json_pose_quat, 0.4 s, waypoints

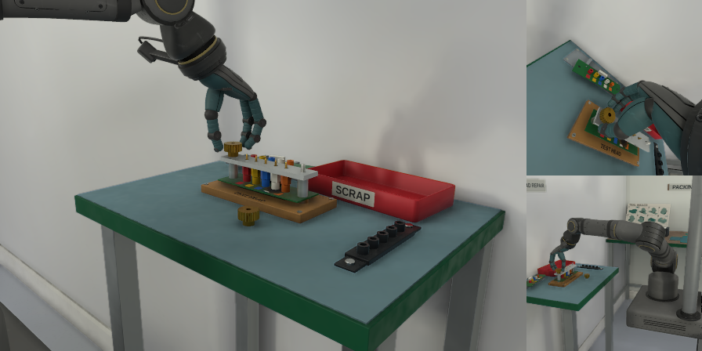R 491 146 74, -1 0 -100, 98 -22 -1, 33, tips 13 16 105, 20 62 105, 5 62 105. Base. Camera 39 -319 206, 72 64 -27, 67 -74 0
{"arm": {"position": [0.491, 0.146, 0.074], "rotation": [0.006, -0.780, -0.626, 0.004], "gripper": 0.033, "thumb": [0.013, 0.016, 0.105], "index": [0.020, 0.062, 0.105], "middle": [0.005, 0.062, 0.105]}, "base": [0.000, 0.000, 0.000]}

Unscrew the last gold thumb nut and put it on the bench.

{"arm": {"position": [0.492, 0.147, 0.072], "rotation": [0.001, -0.988, -0.152, 0.000]}}
